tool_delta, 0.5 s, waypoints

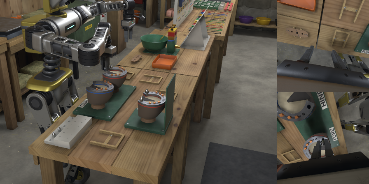R -159 632 1549, 0 100 0, -89 0 46, 13. L -49 590 1931, 0 100 0, -34 0 -94, 60. Base. Camera 1653, 1 44 90, 100 -2 0

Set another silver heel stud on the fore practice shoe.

R500500508500500500487 L500500500 B500500500
